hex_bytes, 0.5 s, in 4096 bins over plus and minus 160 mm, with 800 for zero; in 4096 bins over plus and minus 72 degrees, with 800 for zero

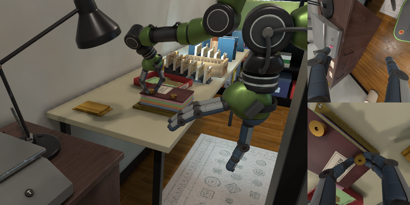R 5 395 1085, 1 100 0, -95 1 -32, 21, tips 0 -19 145, 12 19 147, -12 20 147. L 108 273 448, -59 81 6, 81 59 -6, 126, tips 0 75 145, 12 -74 147, -12 -74 147. Base. Camera 1286, 1 39 92, 100 -3 0

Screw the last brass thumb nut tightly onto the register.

7E380C8007FD806167D4D8008108008007EE7FF8007D27F57FE8047FC800800800000800800800800800800800800800800800800
